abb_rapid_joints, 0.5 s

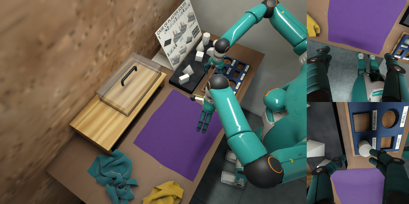R joints 101 65 -95 107 -82 72 75, 447 -202 128, 0 -1 -100, -97 25 0, 56, tips 0 -37 146, 12 36 147, -12 35 147. L joints 121 67 -91 106 -64 86 -29, 431 171 297, 0 0 -100, 1 -100 0, 126, tips 0 75 145, 12 -74 147, -12 -74 147. Torso joints 476. Base. Camera 469 633 1121, 21 -47 -86, -93 -36 -4
T_ROB_R: MoveAbsJ [100.7,65.1,-94.6,107.3,-82.2,71.7,75.0], vmax, fine, tool0;
T_ROB_R: g_MoveTo 55.6;
T_ROB_R: Set_thumb [0.0,-37.2,145.7];
T_ROB_R: Set_index [11.5,35.5,146.9];
T_ROB_R: Set_middle [-11.5,35.4,146.6];
T_ROB_L: MoveAbsJ [120.5,67.2,-91.0,105.5,-64.5,85.8,-29.0], vmax, fine, tool0;
T_ROB_L: g_MoveTo 126.1;
T_ROB_L: Set_thumb [0.0,75.1,145.4];
T_ROB_L: Set_index [11.5,-74.0,146.6];
T_ROB_L: Set_middle [-11.5,-74.0,146.6];
Set_torso [475.8];
Set_base [0.0,0.0,0.0];

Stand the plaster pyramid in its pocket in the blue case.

T_ROB_R: MoveAbsJ [100.4,58.4,-93.3,83.2,-76.8,75.5,69.2], vmax, fine, tool0;
T_ROB_R: g_MoveTo 56.3;
T_ROB_R: Set_thumb [0.0,-38.3,145.7];
T_ROB_R: Set_index [11.5,35.9,146.9];
T_ROB_R: Set_middle [-11.5,36.2,146.6];
